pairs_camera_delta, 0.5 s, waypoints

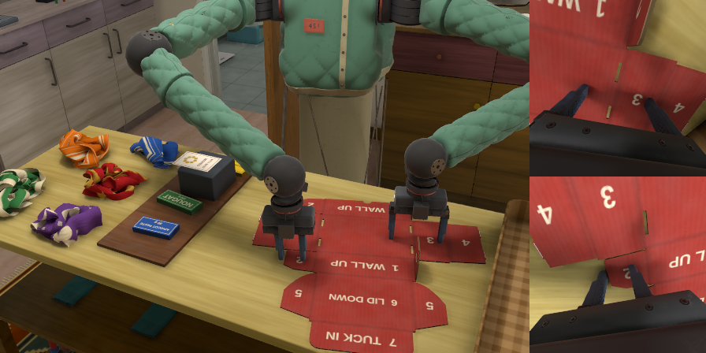R 62 177 1262, 10 86 51, 98 1 -21, 39. L 355 138 1300, 4 85 52, 98 6 -18, 100. Base. Camera 825, -4 -85 -52

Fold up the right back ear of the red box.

R: position x=+8 y=-12 z=-10 rotation rx=+0.0 ry=+0.3 rz=-0.6 grip=+1 | L: position x=+0 y=+15 z=+8 rotation rx=-0.1 ry=+0.0 rz=+0.0
